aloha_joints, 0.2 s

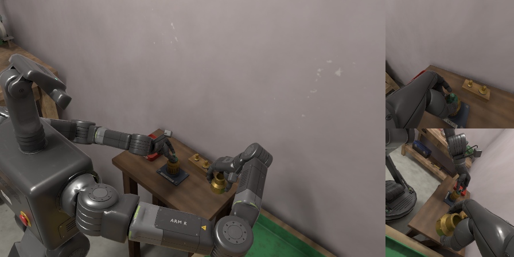R joints 77 62 -74 85 118 -79 -70, 455 -301 156, 0 0 -100, 0 100 0, 49, tips 15 14 124, 24 78 125, 6 78 125, -10 43 56, -22 42 51. L joints 53 8 -71 105 4 -103 126, 483 -54 111, 40 -41 -82, -71 -70 0, 16, tips 15 -25 124, 15 -68 125, 6 -44 75, -9 -40 66, -21 -39 60. Torso joints 351. Base. Camera -246 -673 1040, 63 46 -63, 64 -77 8
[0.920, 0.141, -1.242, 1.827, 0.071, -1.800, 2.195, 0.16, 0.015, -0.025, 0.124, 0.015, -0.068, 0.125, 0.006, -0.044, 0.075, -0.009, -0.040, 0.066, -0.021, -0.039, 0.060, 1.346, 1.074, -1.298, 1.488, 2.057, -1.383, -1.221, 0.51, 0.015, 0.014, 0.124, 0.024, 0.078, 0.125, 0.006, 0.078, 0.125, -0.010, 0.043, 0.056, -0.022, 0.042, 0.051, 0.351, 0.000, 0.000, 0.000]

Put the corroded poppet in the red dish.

[0.920, 0.141, -1.242, 1.827, 0.071, -1.800, 2.196, 0.09, 0.015, -0.030, 0.124, 0.015, -0.063, 0.125, 0.006, -0.044, 0.074, -0.009, -0.040, 0.066, -0.021, -0.039, 0.059, 1.348, 1.074, -1.297, 1.489, 2.057, -1.384, -1.220, 0.35, 0.017, 0.047, 0.115, 0.022, 0.061, 0.122, 0.006, 0.061, 0.120, -0.010, 0.043, 0.056, -0.021, 0.041, 0.051, 0.351, 0.000, 0.000, 0.000]
